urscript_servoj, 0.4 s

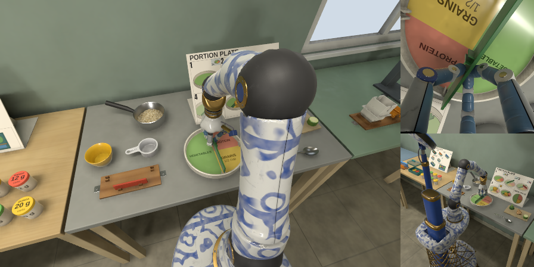R joints 7 16 3 115 -2 49 -93, 451 -33 49, -1 -1 -100, -1 100 -1, 1, tips 0 -11 144, 5 5 142, -5 5 142. Torso joints 462. Base. Head -15 49. Camera 15 131 632, 63 -17 -76, -26 -97 0
servoj([0.1157, 0.2791, 0.0481, 2.0102, -0.0373, 0.8630, -1.6296])
rq_move(254)
set_thumb([0.000, -0.011, 0.144])
set_index([0.005, 0.005, 0.142])
set_middle([-0.005, 0.005, 0.142])
set_torso([0.462])
set_base([0.000, 0.000, 0.0000])
set_head([-0.2596, 0.8612])

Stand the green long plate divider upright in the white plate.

servoj([0.1153, 0.2964, 0.0481, 2.0212, -0.0395, 0.8337, -1.6275])
rq_move(231)
set_thumb([0.000, 0.008, 0.133])
set_index([-0.014, -0.008, 0.126])
set_middle([0.015, -0.009, 0.125])
